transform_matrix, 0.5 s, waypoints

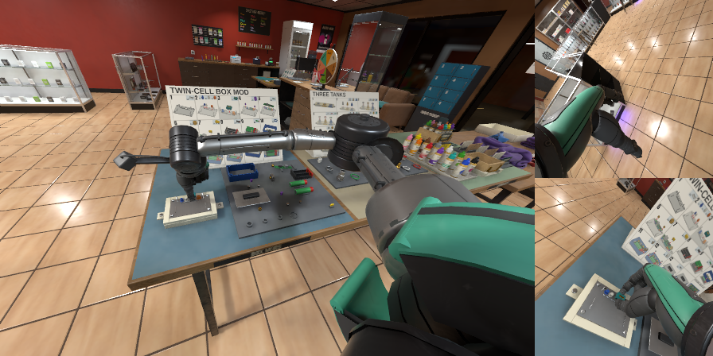R 543 -164 49, 2 0 -100, 94 -35 1, 2, tips 15 35 125, 16 59 126, 7 45 63, -10 43 56, -22 42 51. L 477 360 298, 0 0 -100, -85 -53 0, 96, tips 15 12 123, 21 -106 124, 4 -106 125, -13 -107 122, -28 -104 102. Base. Head -40 30. Camera 131 -58 399, 59 -56 -59, -64 -76 9
right matrix: 0.345 0.938 0.016 0.543 0.939 -0.345 0.000 -0.164 0.006 0.015 -1.000 0.049; gripper: 0.002; thumb: 0.015 0.035 0.125; index: 0.016 0.059 0.126; middle: 0.007 0.045 0.063; ring: -0.010 0.043 0.056; little: -0.022 0.042 0.051
left matrix: 0.531 -0.848 0.002 0.477 -0.848 -0.531 0.000 0.360 0.001 -0.001 -1.000 0.298; gripper: 0.096; thumb: 0.015 0.012 0.123; index: 0.021 -0.106 0.124; middle: 0.004 -0.106 0.125; ring: -0.013 -0.107 0.122; little: -0.028 -0.104 0.102
base: 0.000 0.000 0.000
head: -0.704 0.522

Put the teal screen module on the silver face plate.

right matrix: 0.345 0.938 0.016 0.544 0.939 -0.345 0.000 -0.164 0.006 0.015 -1.000 0.043; gripper: 0.000; thumb: 0.017 0.046 0.122; index: 0.017 0.048 0.122; ring: -0.010 0.044 0.056; little: -0.022 0.042 0.050
left matrix: 0.531 -0.848 0.002 0.477 -0.848 -0.531 0.000 0.360 0.001 -0.001 -1.000 0.297
